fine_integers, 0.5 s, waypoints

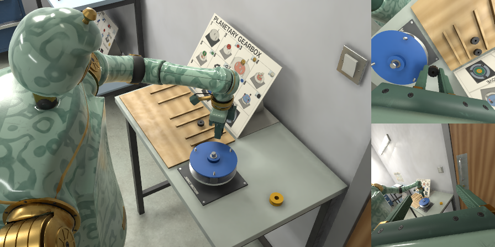R 414 -332 1318, 39 92 -7, 92 -39 -6, 110. L 435 363 924, 0 2 -100, 37 93 1, 24. Base. Camera 256 -589 1867, 5 73 -69, 100 -7 0
41435,-33153,131800,-15749,-9800,-14132,11000,43487,36299,92373,-5869,-30809,-242,2435,0,0,0

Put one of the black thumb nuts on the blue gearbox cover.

41402,-33161,131819,-15752,-9804,-14137,11000,40902,24385,94649,7132,-30545,-45,1152,3,7,-1
